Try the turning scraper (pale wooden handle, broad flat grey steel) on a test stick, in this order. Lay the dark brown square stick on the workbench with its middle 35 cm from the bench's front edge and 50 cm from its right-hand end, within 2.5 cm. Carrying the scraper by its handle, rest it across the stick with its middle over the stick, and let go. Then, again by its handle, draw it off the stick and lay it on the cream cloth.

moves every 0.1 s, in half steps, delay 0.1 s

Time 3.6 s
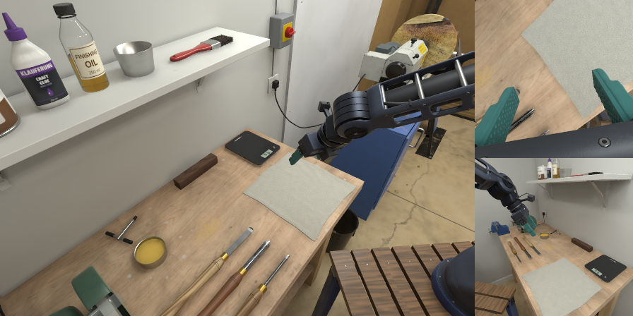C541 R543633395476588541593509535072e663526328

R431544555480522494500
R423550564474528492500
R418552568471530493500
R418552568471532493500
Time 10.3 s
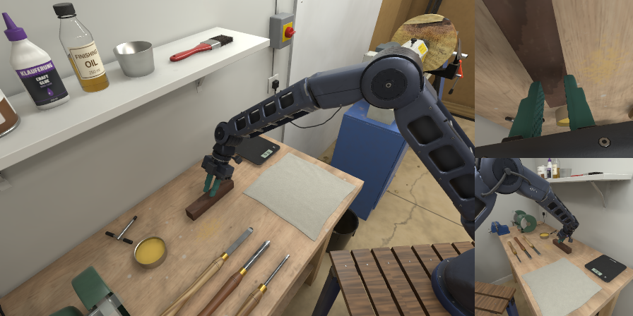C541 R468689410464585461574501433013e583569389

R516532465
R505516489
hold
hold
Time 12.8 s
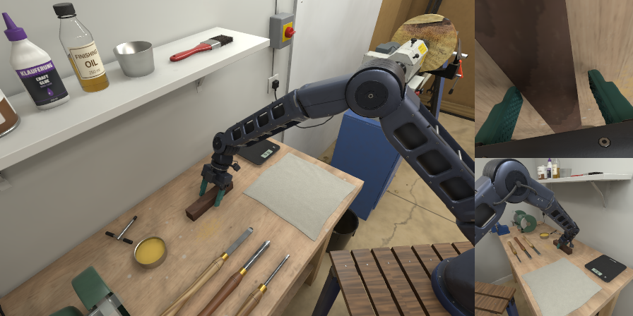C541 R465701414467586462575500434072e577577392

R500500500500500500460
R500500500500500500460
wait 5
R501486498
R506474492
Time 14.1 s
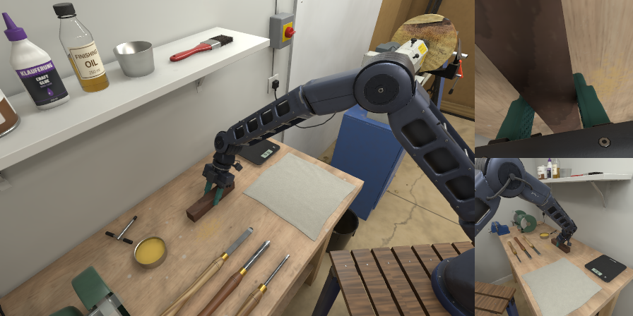C541 R468696408466586462575500434040e580573390

R524516451e506482480
R514522468
R507524486
R503518495
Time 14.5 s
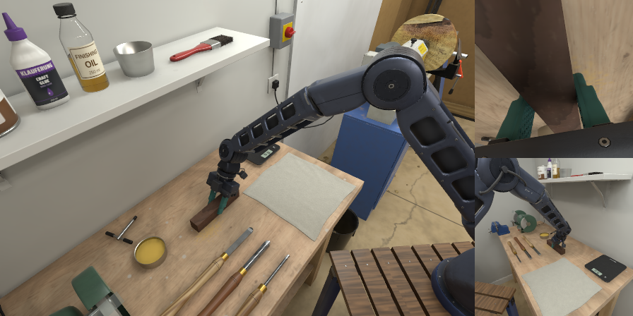C541 R472699400467586462575500434040e582569386

R500510500
hold
hold
hold
R500500500501500498532
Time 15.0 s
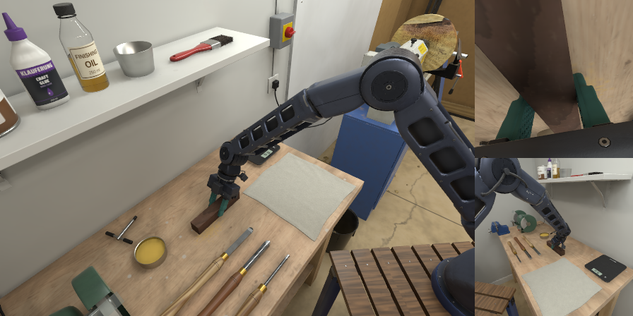C541 R472701400467586462575500434040e581570387

hold
hold
hold
hold
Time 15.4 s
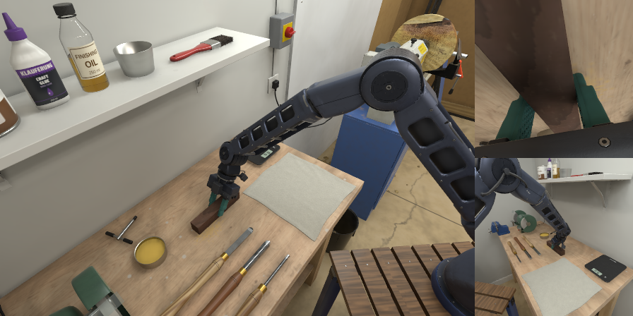C541 R472701400467586462575500434048e581570387

hold
hold
hold
R494488494500500500490
R488472485
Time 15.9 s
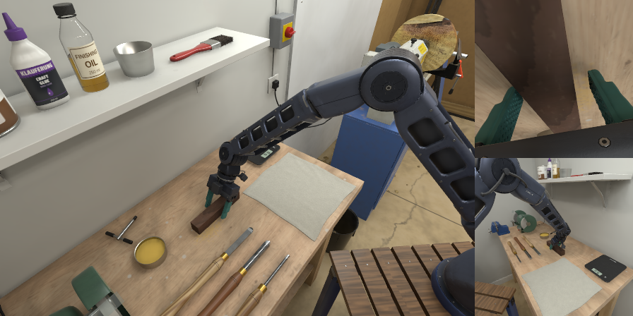C541 R472701400467587462575499434072e581570386

R481454470
R479442457
R482438430
R489442406
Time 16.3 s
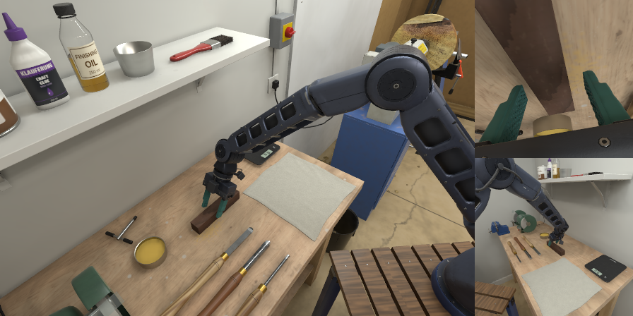C541 R469693395467587462575500434062e581567383

R503460389e516456436
R514476379
R523490376
R525496377503500499500
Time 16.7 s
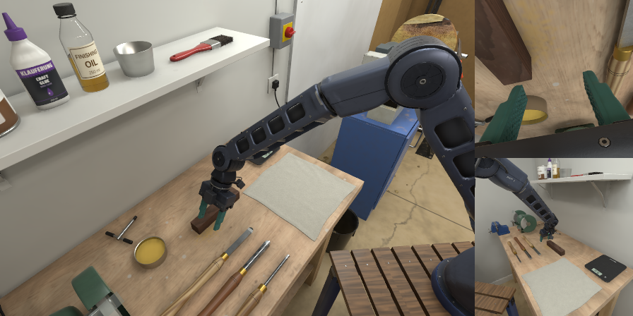C541 R470686375467587462575500434062e584560372

R525498384
R524498396e512474450
R520498417
R514500437
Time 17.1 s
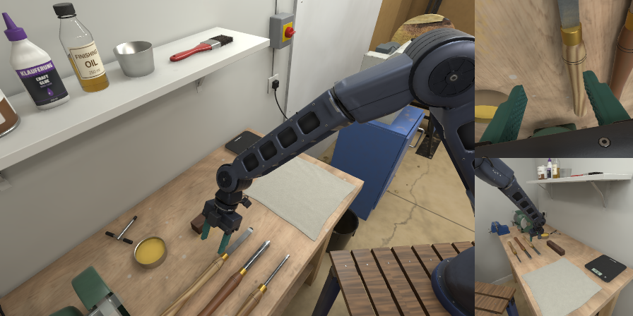C541 R474686356467587464575500434062e587554363

R507500464
R504500483
hold
hold
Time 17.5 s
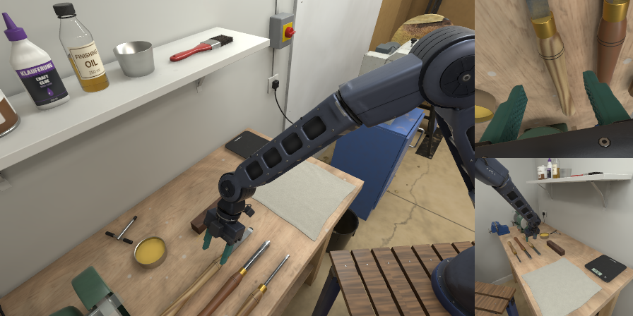C541 R476686349467587464575500434062e588552360

hold
R491508489
R480518477
R466534460
R459546450500502500500
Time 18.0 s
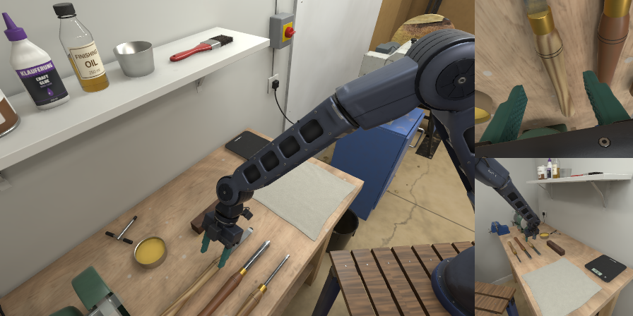C541 R473688347467587463575500434062e587553359

R455554448
R459556453
R467548466
R478540475e465526491
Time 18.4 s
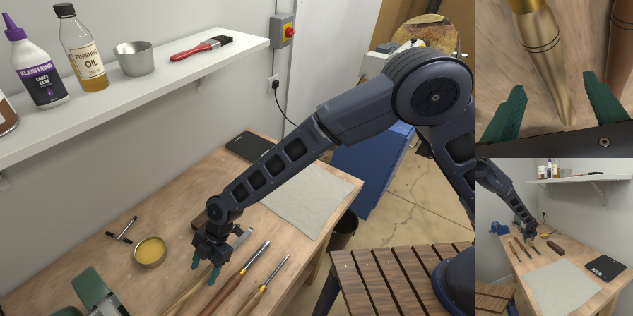C541 R466697338467587464574500433062e578559358

R485528483
R491520489
hold
R498504496
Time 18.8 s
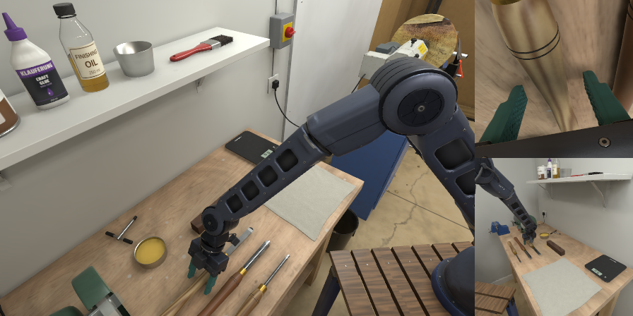C541 R464702335467587464574500433062e573563357

hold
R500500500500500500460
R500500500500500500460
R500500500500500500460
hold
R500500500500500500460
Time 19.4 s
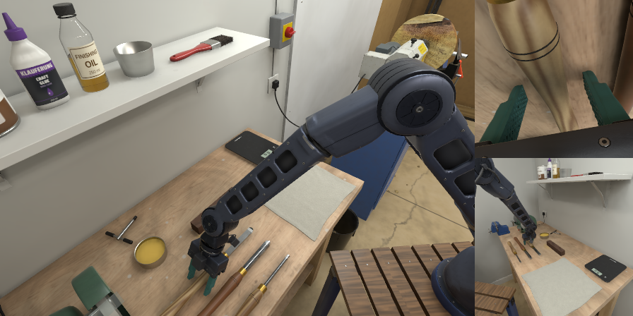C541 R463702335467587464574500433052e573564357

R500500500500500500467
hold
hold
R506490506
R514480515
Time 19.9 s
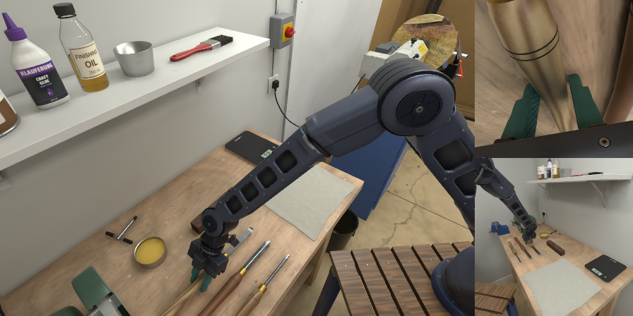C541 R463702335467587464574500433033e572564356

R525464527
R531454536
R541440547
R546434550
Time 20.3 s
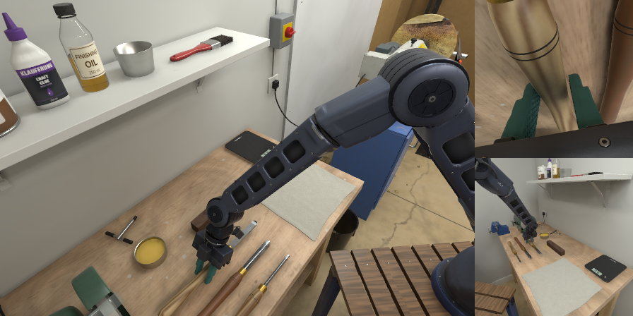C541 R468696340467587463574500433033e577560358

R542438548
R533452537
R522472522
hold
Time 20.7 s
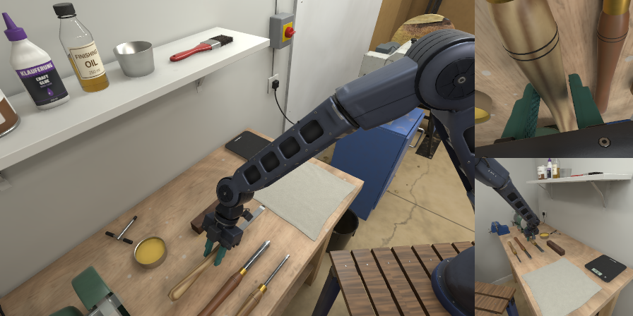C541 R474687347467587463574500433033e587553360

hold
R499498502
hold
R499498504501502498500
R495498518501510498500
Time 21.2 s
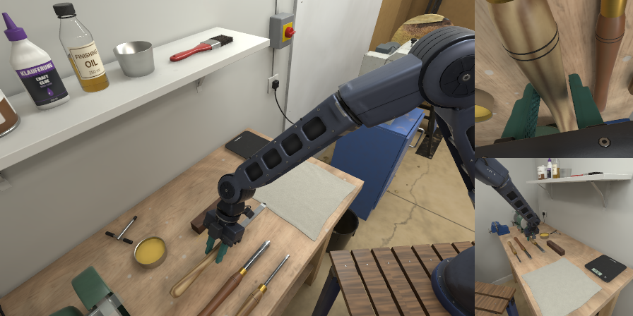C541 R475686348467587463574500433033e588552360

R491498538501522498500e500498493
R485498565500540500500e501496488
R480498583500554500500
R478498596500566500500
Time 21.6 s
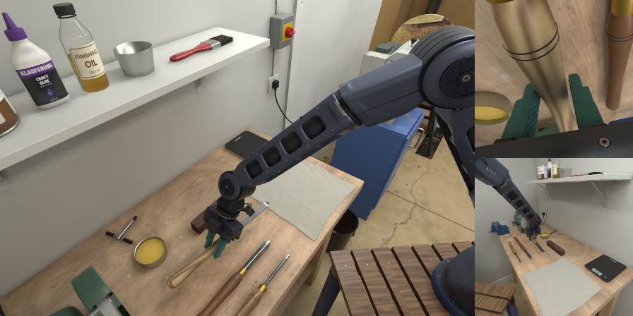C541 R474686354463587468566500425033e588552359

R479500599503570499500
R481498596503572499500
R479498595503572499500
R481498593500572500500
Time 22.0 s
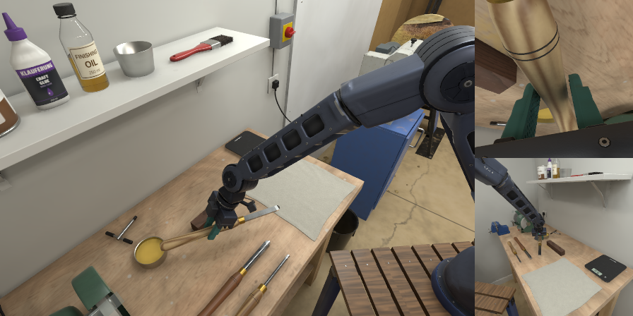C541 R470686371453587485530500405033e587552355

R482498594501572498500e461516423
R484500595501572498500e450524410
R484500595503572499500e439534401
R484500598503572499500e431548398
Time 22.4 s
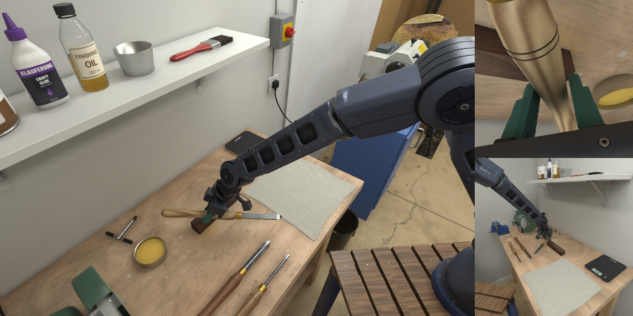C541 R466686387452588506486499401033e581554343

R484504598503570499500e423562402
R487508590503562499500e425568415
R489514577503552499500e430568436
R493520553500534500500e448554463
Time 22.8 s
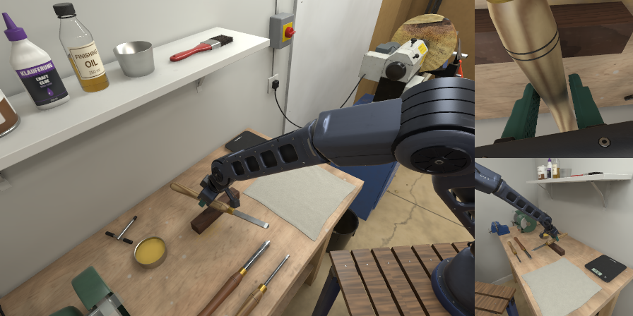C541 R463687404459587526447500415033e569563327

R496524531500518500500
R498524513
R499518504
R502512501
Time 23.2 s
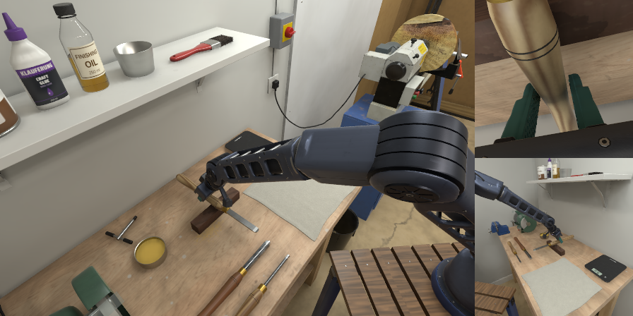C541 R462691412463587532434500425033e562571323

hold
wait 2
R500500500500500500529
hold
hold
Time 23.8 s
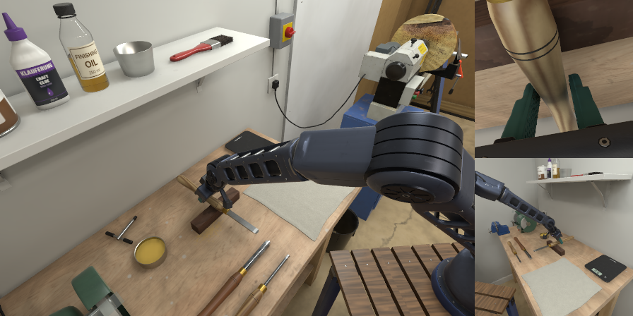C541 R462693412463587532434500425033e561571323

hold
hold
hold
R503494495
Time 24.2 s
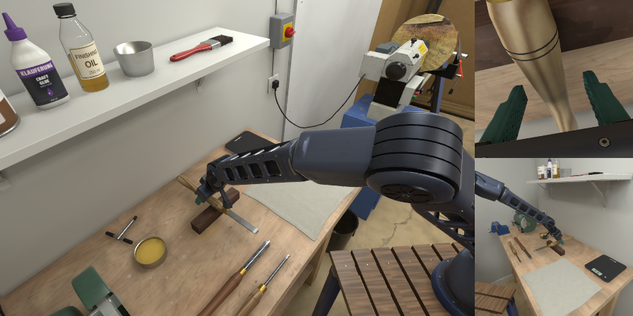C541 R462693412463587532434500425062e561571323

R512484489
R521468480498500499500
R531454472
R534448467
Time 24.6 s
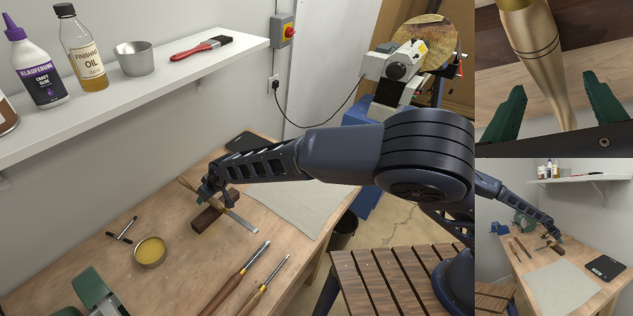C541 R465689410463587532434500425062e563569322

R535450470498502499500
R523464480
R514480490499500497500
hold
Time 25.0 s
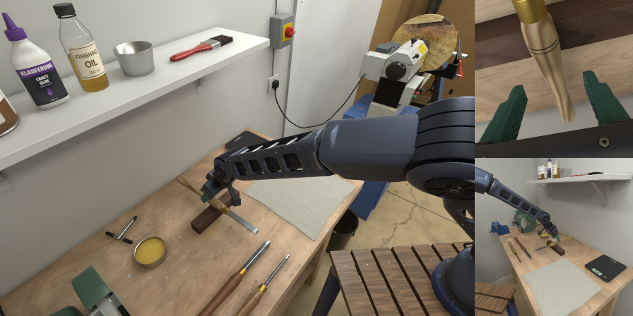C541 R470681405464588532434500425062e570563317

hold
hold
R489508509
R478518519
R468534526
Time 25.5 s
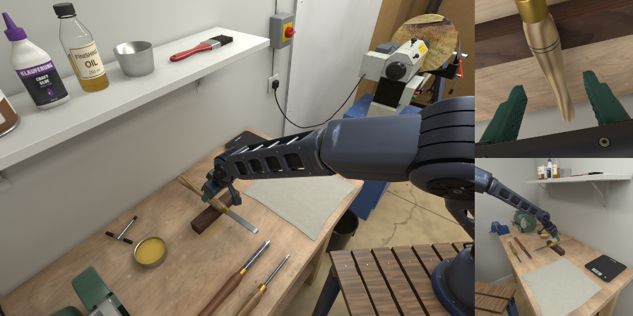C541 R470681405465588531434500425062e571562317

R467544528
R472546527e462536525
R479540520e470530519
R487530513e479522513
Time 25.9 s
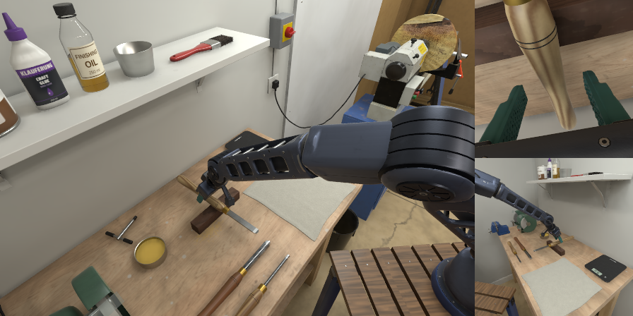C541 R464688410465588531434500425062e564568321

R490520508e488514511
R495512504e493508507
Re498502503
hold
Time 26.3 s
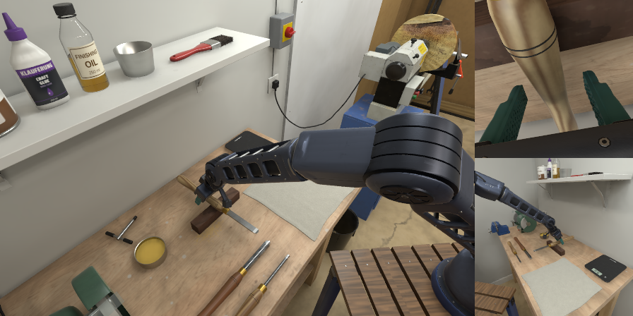C541 R462692412465588531434500425062e561572323

R500500500500500500460
R500500500500500500460
R500500500500500500460
R500500500500500500460
R500500500500500500467
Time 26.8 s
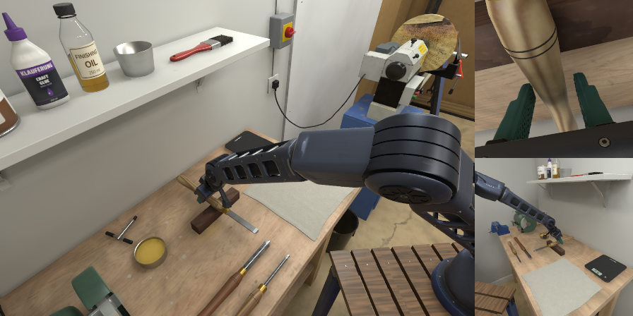C541 R462693412465588531434500425033e561572323

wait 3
R502488501
R508474503500498500500
R530466506500494500500
R554468513500488500500
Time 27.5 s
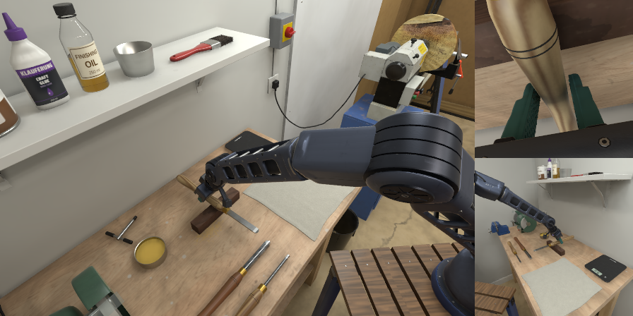C541 R463691412464588531434500425033e562571323

R586476519498478499500e576428563
R611486525498472499500e594418590
R629494527498466499500e603420598
R632498526498462499500e602430593
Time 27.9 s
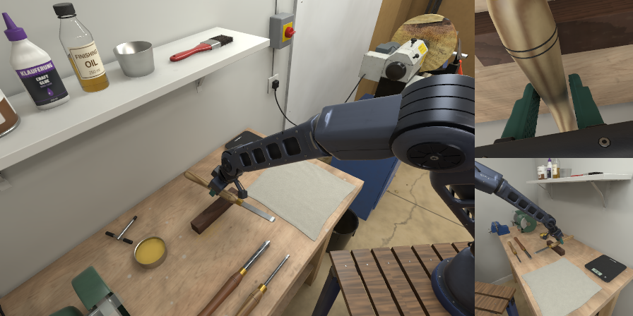C541 R476687415461588527443500418033e573559333

R635500526498460499500e594442578
R635500526498458499500e588452567
R635502526498458499500e586460565
R634502527498458499500e586464565
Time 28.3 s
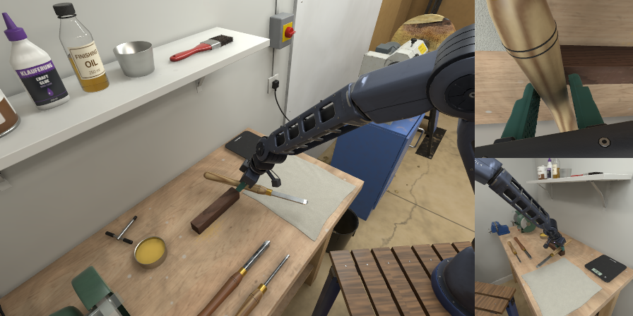C541 R502687420455588516468500405033e595546352

R635504529498460499500e584470562
R635506529500462500500e575476553
R627518526500466500500
R617532523499470497500
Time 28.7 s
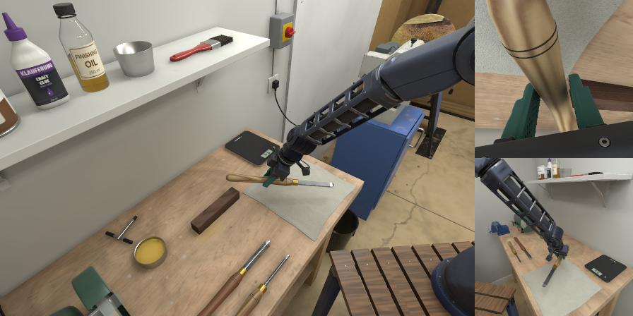C541 R522688425452588506489500401033e606542360

R587546518499480497500
R555554511e506514552
R525550505e494518544
R511540502e489516534
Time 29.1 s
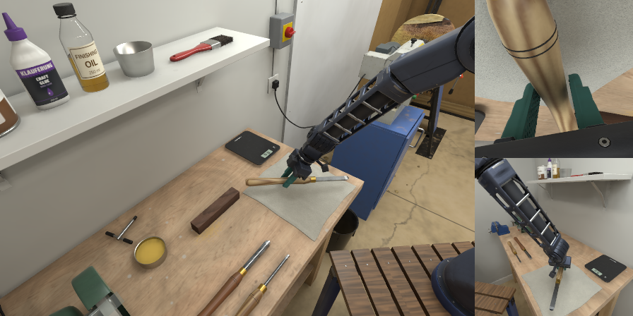C541 R539695428452588499503500400033e611542369

R503528499e487514520
R501520498
hold
hold
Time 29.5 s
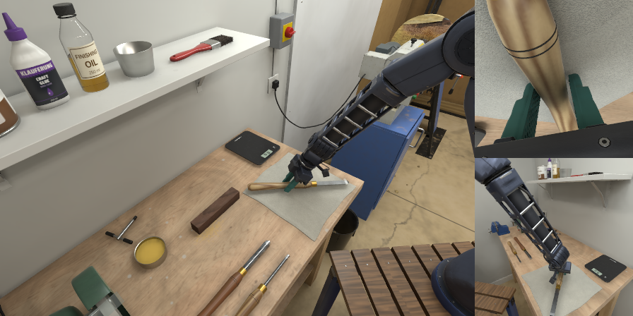C541 R540701428452588499503500400033e610545374

R502500501
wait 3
R500500500500498500529
hold
hold
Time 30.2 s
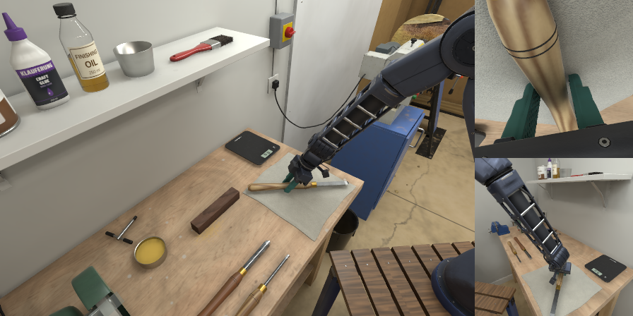C541 R540701428452588499503500400033e610545374

hold
hold
hold
R501498498
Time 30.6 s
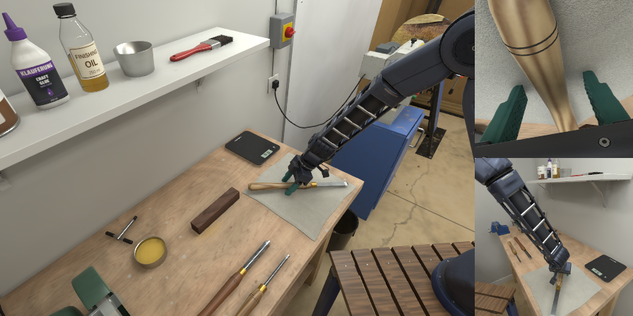C541 R540701428452588498503500400062e610545374

R507486500
R517468500
R531444501
R542424502
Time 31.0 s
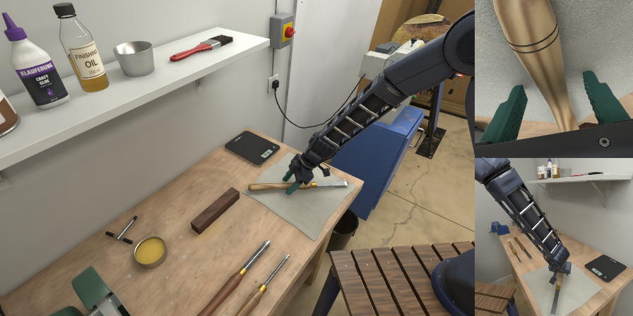C541 R541699428452588498503500400062e611544373

R549410502
R550406500
R543418500
R534438499
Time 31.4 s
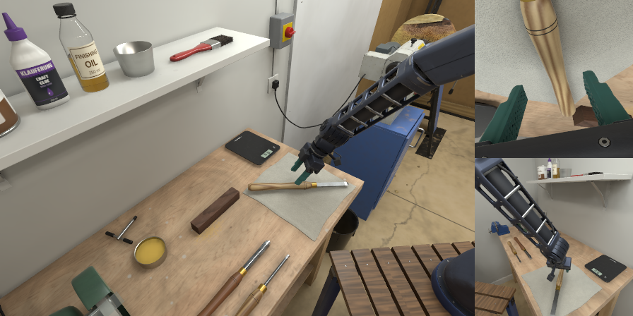C541 R549685429452588498503500400062e623537364

R522464500
hold
hold
hold
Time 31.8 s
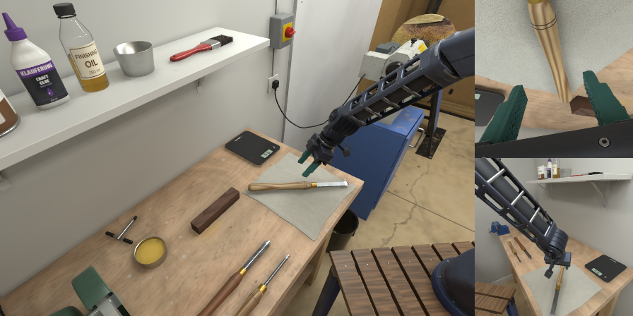C541 R554677429452588498503500400062e629533358

hold
hold
hold
hold
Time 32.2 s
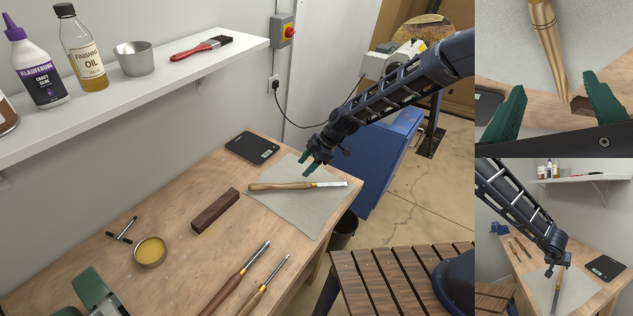C541 R554677429452588498503500400062e629533358

hold
hold
hold
hold
